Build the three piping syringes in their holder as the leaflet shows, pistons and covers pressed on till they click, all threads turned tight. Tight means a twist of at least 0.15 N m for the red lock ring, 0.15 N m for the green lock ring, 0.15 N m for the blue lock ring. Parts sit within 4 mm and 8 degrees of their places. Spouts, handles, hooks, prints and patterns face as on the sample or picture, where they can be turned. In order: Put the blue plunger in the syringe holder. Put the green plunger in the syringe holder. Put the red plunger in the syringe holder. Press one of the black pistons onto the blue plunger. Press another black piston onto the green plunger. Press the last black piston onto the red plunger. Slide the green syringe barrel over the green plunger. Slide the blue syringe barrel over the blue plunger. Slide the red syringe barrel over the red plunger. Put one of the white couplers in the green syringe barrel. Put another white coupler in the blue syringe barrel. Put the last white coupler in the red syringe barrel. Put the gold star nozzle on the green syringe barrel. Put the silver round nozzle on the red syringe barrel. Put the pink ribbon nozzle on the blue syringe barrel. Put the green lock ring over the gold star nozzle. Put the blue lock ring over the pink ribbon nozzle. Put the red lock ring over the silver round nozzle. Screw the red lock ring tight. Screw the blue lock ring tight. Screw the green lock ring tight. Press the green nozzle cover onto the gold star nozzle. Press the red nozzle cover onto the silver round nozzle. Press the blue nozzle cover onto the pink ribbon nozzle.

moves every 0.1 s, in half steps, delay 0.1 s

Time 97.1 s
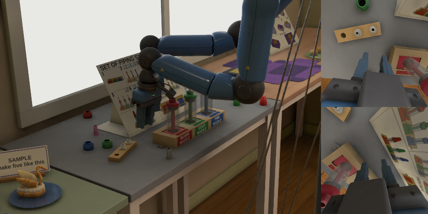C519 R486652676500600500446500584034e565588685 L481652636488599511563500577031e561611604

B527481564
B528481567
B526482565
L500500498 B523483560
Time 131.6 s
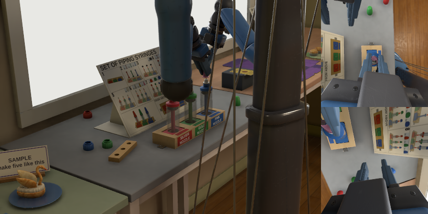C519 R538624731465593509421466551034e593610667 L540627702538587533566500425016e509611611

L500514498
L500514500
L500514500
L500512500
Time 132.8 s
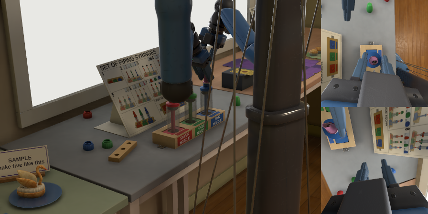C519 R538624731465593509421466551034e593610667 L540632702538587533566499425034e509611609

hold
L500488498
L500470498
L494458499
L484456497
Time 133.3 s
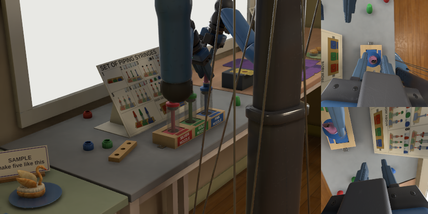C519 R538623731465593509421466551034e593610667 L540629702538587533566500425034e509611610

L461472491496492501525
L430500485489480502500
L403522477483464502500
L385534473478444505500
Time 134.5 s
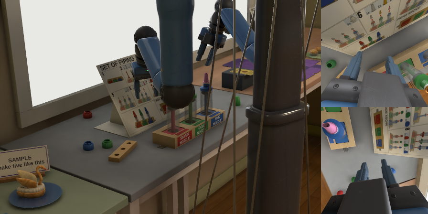C519 R538624731465593509421466551034e593610667 L480642681494597524595498530059e509611596

L406542414509422516500
L411544413511424517500
L418554418513432515500
L426564426513444513500
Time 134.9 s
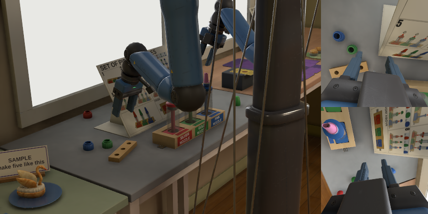C519 R538623731465593509421466551034e593610667 L460651663472594519563503578059e517609584

L445564443510462510500
L470554469507480508500
L488536487
L497516497
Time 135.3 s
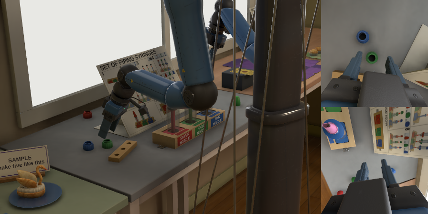C519 R538623731465593509421466551034e593610667 L448665650460590516536499593059e525608582

hold
hold
hold
L502512498
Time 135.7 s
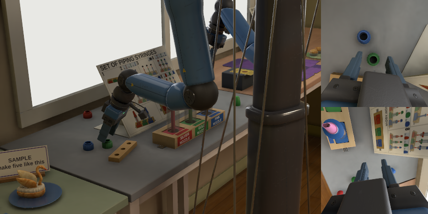C519 R538623731465593509421466551034e593610667 L447666650459590516536500593059e525608582

L502526498
L502528498
L502524498500500500460
L502516500500500500460
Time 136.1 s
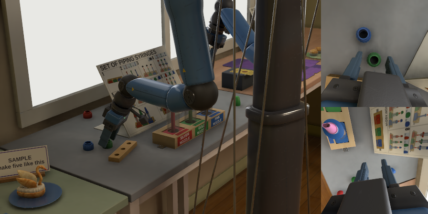C519 R538624731465593509421466551034e593610667 L448672650459590516536500593059e525608582

L500506500500500500460
hold
L500498500
L502498500500500500460
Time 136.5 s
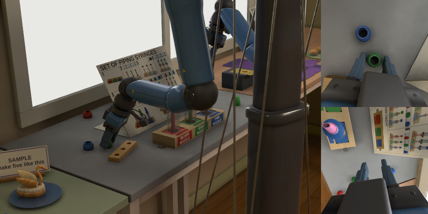C519 R538624731465593509421466551034e593610667 L448673650459590516536500593035e524608582

L500500500500500500490
L500500500500500500490
L500496500500500500490
L500482500
L502462500498504500500
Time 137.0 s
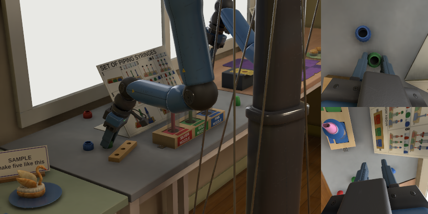C519 R538624731465593509421466551034e593610667 L448672650459590516536500593034e525608582

L508434502495516497500
L515408505489532494500
L528396512486550491500
L541396517484564488500
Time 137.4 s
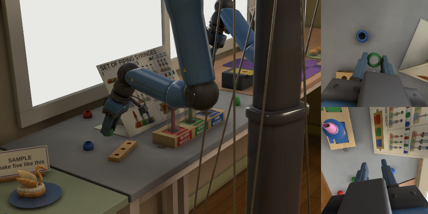C519 R538623731465593509421466551034e593610667 L450659651464592517548503588034e525608582

L558404525487570487500
L573414530491574486500
L588428538494574489500
L597440542498574489500
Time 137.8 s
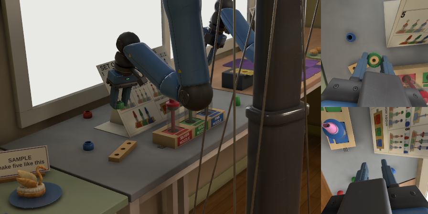C519 R538624731465593509421466551034e593610667 L464635657485596523589503546034e519609586

L605454544504574491500
L611464545510576494500
L612472547511574494500
L614476548514574493500
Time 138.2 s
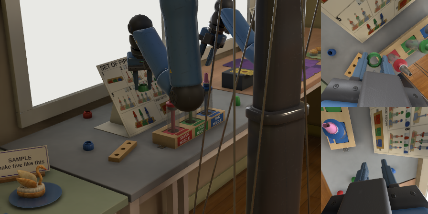C519 R538624731465593509421466551034e593610667 L488626666504595530600499492034e513610587

L614478548516572493500
L612482547516568493500
L601486543513552495500
L586492537511534496500
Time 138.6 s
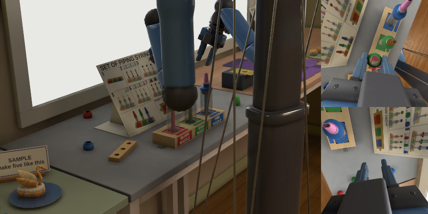C519 R538623731465593509421466551034e593610667 L509622675522592533585498448034e510611590

L560502525507518497500
L534510514
L513508505
L504502501
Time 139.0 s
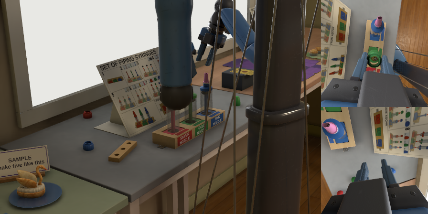C519 R538624731465593509421466551034e593610667 L523622681528590533575500434034e508611594

hold
hold
L501504496
L501506494
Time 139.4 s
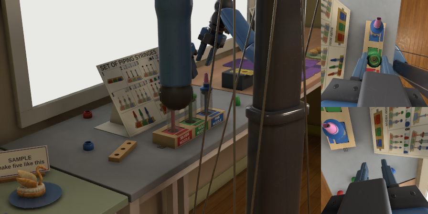C519 R538624731465593509421466551034e593610667 L523622681529590533576500435034e508611593

L501508494
L500512498
L500520500
L500528500
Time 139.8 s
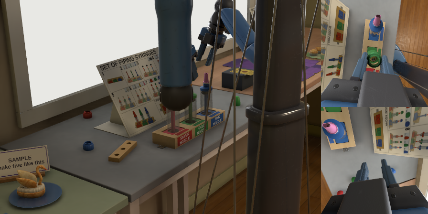C519 R538623731465593509421466551034e593610667 L523624680529590533576500434034e508611591

L500530500
L500528500
L500522500
L500518500
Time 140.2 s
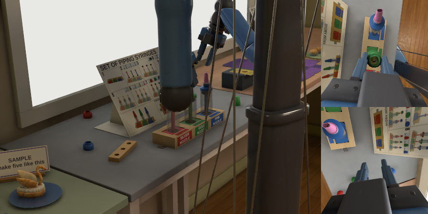C519 R538624731465593509421466551034e593610667 L523631680529590533576500434034e508610588

L500516498
L500514500
L500508500
hold
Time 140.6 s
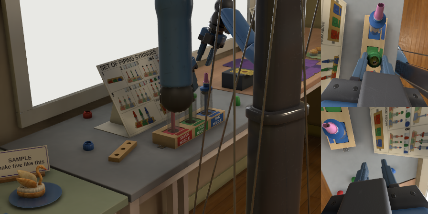C519 R538623731465593509421466551034e593610667 L523634680529590533576500434034e508610586

hold
L500500500
hold
hold
hold
L500500500500500500519
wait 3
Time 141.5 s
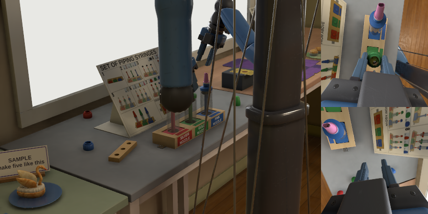C519 R538624731465593509421466551034e593610667 L523634680529590533576500434047e508610586

hold
hold
L500492500
L500476500
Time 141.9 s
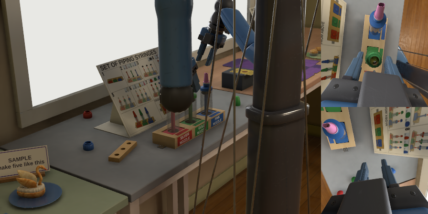C519 R538623731465593509421466551034e593610667 L523634680529590533576500434053e508610586

L498458498
L495444497
L479450493498496500506
L452476483494488501500
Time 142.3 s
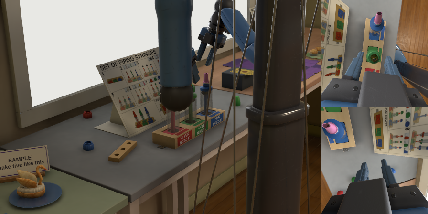C519 R538623731465593509421466551034e593610667 L522624680529590533576500435053e508611590

L424502473488474499500
L399518464482448500500
L384526458479428504500
L381528455478418505500
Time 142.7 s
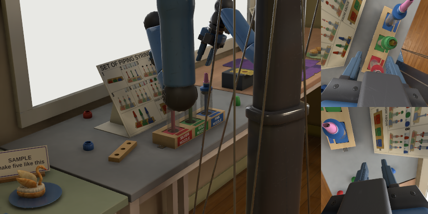C519 R538623731465593509421466551034e593610667 L500626672517594530594494467059e511610588

L379530455480412506500
L376532456480412508500
L376532456483412511500
L376532456489412512500
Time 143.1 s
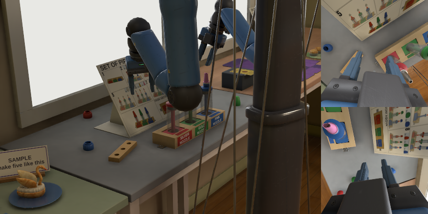C519 R539623731465593509421466551034e593610667 L474633663495598520595498533059e514610590

L379534455495412513500
L381542455500410516500
L386552459505412522500
L394566462509414523500
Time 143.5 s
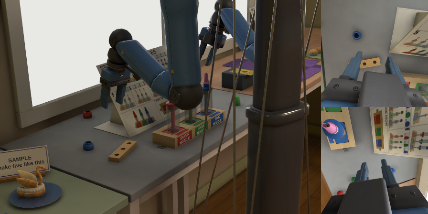C519 R538623731465593509421466551034e593610667 L448642653474596510553506584059e515611593

L409578466513420523500
L432590475514434521500
L456590484513454517500
L479570491508476510500
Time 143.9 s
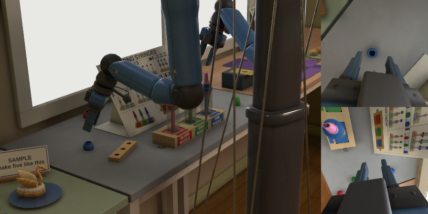C519 R538624731465593509421466551034e593610667 L432661647458591502506501600059e516611593

L495544497503492505500
L500520500
hold
L500500500
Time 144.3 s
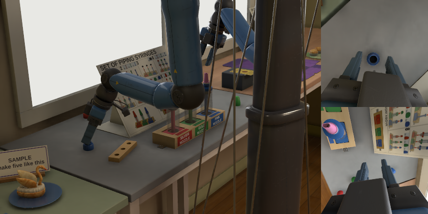C519 R538623731465593509421466551034e593610667 L431666647456590501502500600059e516611593

hold
L500504500
L500516500500498500500
L502526500
L502528500
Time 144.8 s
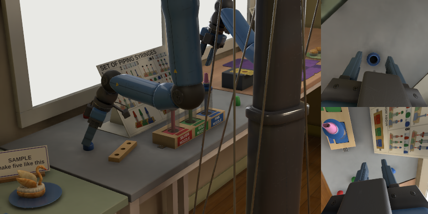C519 R538624731465593509421466551034e593610667 L431669647456590501502500600059e516611593

L500524498500500500460
L500512498500500500460
L500502500500500500460
L500498500500500500460
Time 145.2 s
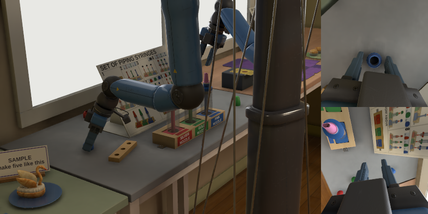C519 R538624731465593509421466551034e593610667 L432673647456590501502500600039e516611593

L500498500500500500461
hold
L502494500
L502476500500502500500
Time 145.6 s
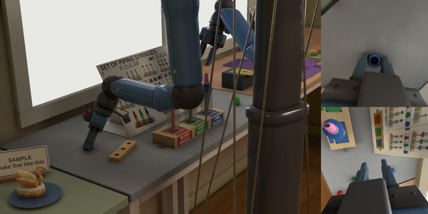C519 R538624731465593509421466551034e593610667 L432673647456590501502500600035e516611593

L505450503498506498500
L515420507495516495500
L530402515490532490500
L552402526487548485500
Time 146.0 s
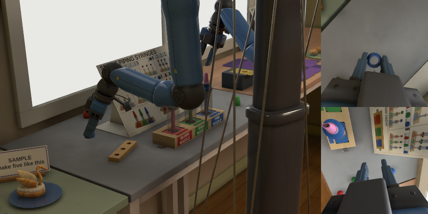C519 R538624731465593509421466551034e593610667 L434659648459591502511502599035e517610592

L569410538485560482500
L586424546488566481500
L598440550492568482500
L605456554493568484500
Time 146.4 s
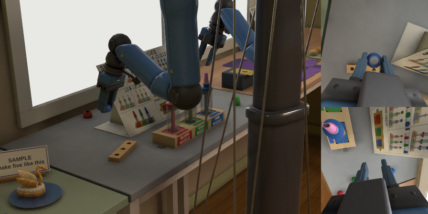C519 R538624731465593509421466551034e593610667 L450641657473596509554507584035e514611593

L608466557497568485500
L612472557501570488500
L614474560505570489500
L614476560508570490500
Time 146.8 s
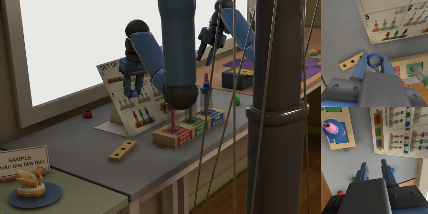C519 R538623731465593509421466551034e593610667 L477632670491598519592501540035e510611594

L614476560512570490500
L614474558514570491500
L614474558514570493500
L614476558513568495500
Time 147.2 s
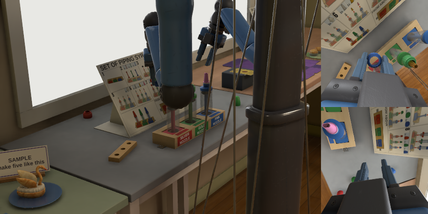C519 R538623731465593509421466551034e593610667 L502627683509596528599495487035e508611599

L614476560515566495500
L614476560519566496500
L610478557519556496500
L601484551515540497500
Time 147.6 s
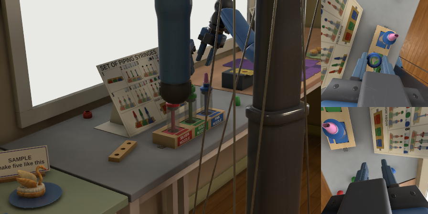C519 R538624731465593509421466551034e593610667 L526622696525592532582497443035e508611610

L583492543511524498500
L553504528506512499500
L528510514
L511506505
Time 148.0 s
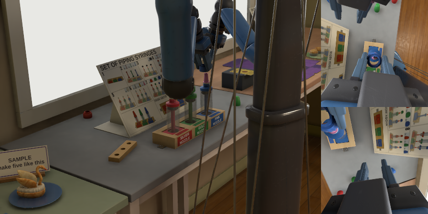C519 R539624731465593509421466551034e593610667 L539622702528590533575500434035e510610615

hold
L500500500
hold
L502502500
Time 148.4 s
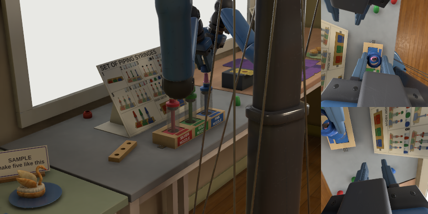C519 R538623731465593509421466551034e593610667 L539622702529590533575500434035e510610615

L502510498
L503520497
L501526496
L500528498
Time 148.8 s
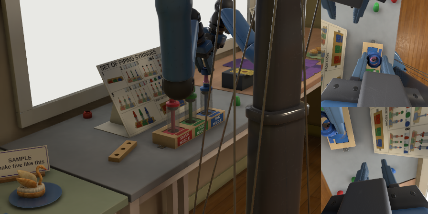C519 R538624731465593509421466551034e593610667 L540626702529590533575500434035e510610613

L500528500
L500526500
L500520500
L500518500
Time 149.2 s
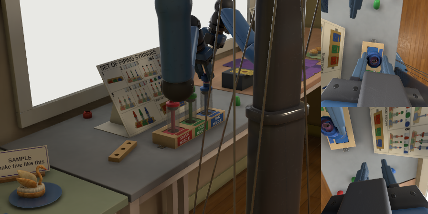C519 R538624731465593509421466551034e593610667 L540631702529590533575500434035e509611611

L500518500
L500514498
L500508498
hold
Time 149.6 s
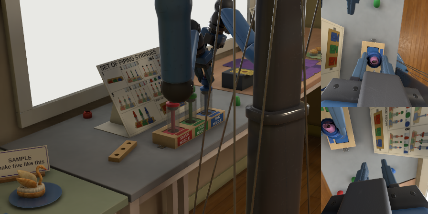C519 R538623731465593509421466551034e593610667 L540634702529590533575500434034e509611609

hold
L500500502500500500500
hold
hold
hold
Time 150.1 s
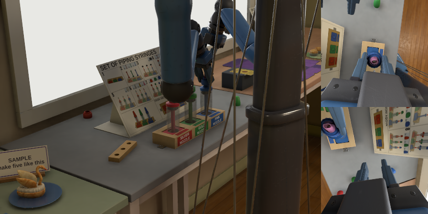C519 R538624731465593509421466551034e593610667 L540634702529590533575500434034e509611609

L500500500500500500518
hold
hold
hold
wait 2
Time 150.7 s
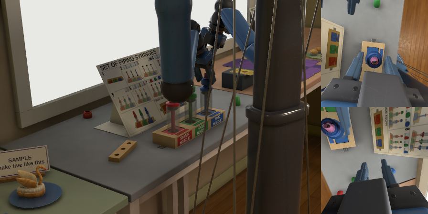C519 R538624731465593509421466551034e593610667 L540634702529590533575500434052e509611609

hold
L500488498
L500470498
L496450501
L487436503498500500506
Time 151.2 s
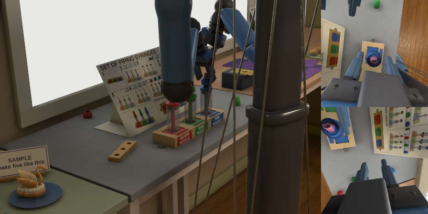C519 R538623731465593509421466551034e593610667 L540631702529590533575500434052e509611610

L461440510500498500500
L425454516502494500500
L397464520502490500500
L382468525504486499500
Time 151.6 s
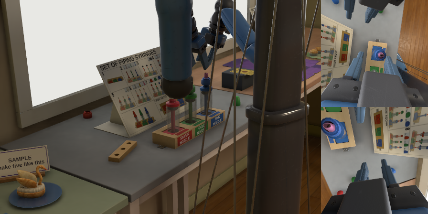C519 R539624731465593509421466551034e593610667 L531619704528590534577500436052e509610617

L376472526506484499500
L376474526506482499500
L375474528506482499500
L375474528508482500500
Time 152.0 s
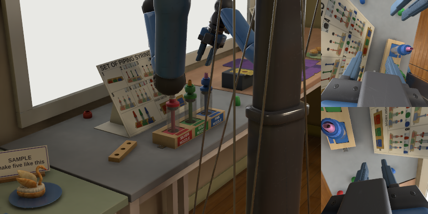C519 R538623731465593509421466551034e593610667 L504612709525588541584502445058e503608623

L375474528508482500500
L375474528507482497500
L376474526507482497500
L376474526509482498500
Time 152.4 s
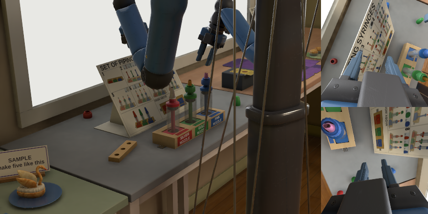C519 R538623731465593509421466551034e593610667 L476606716521585549590503457058e493605630

L375478528509482498500
L375484528509482498500
L377502526509484496500
L382526525509484496500
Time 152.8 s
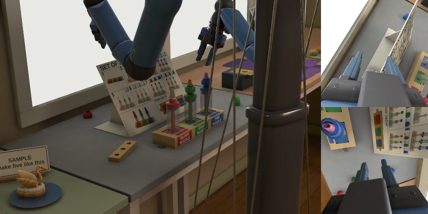C519 R538624731465593509421466551034e593610667 L445602722516581557596502471058e476598637

L397558522509484496500
L418588519509484496500
L446610513507486497500
L474622507504490499500
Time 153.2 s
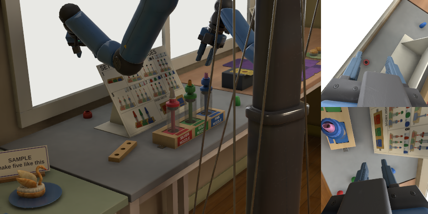C519 R538624731465593509421466551034e593610667 L425614726513577563598500480058e471596636

L491628504504494501500
L500632502
L504630501
L504628499
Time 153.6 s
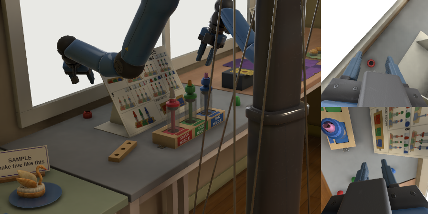C519 R538623731465593509421466551034e593610667 L421641727510575566599500485058e473598634

L504606499
L504574499
L504542499
L504516501
